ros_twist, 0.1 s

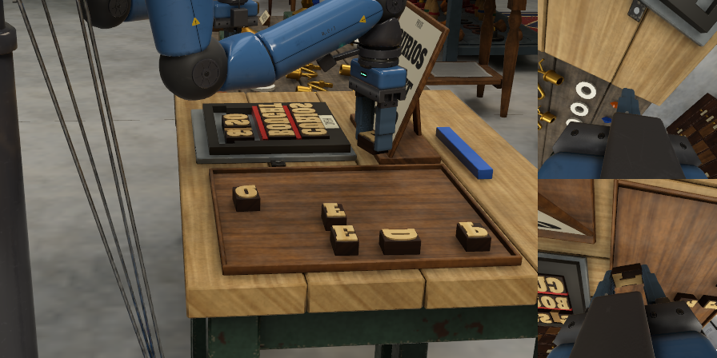R 450 -248 76, 1 0 -100, -12 -99 0, 49. L 495 300 81, 0 0 -100, -99 13 0, 0. Base. Camera -422 -1330 536, 49 79 -36, 85 -52 2

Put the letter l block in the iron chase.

right_twist: {linear: {x: -0.133, y: 0.221, z: -0.001}, angular: {x: 0.00, y: 0.01, z: 0.93}}
right_gripper: {position: 0.039}
left_twist: {linear: {x: 0.000, y: 0.000, z: 0.000}, angular: {x: 0.00, y: 0.00, z: 0.00}}
left_gripper: {position: 0.000}
cmd_vel: {linear: {x: 0.000, y: 0.000}, angular: {z: 0.00}}
